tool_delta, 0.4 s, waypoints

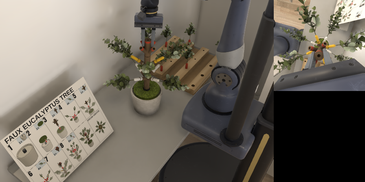R 41 784 1065, -3 97 -26, -100 0 8, 26. Base. Camera 1173, 0 71 71, 100 1 0

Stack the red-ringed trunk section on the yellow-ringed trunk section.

R498500504500500499474 B500500500
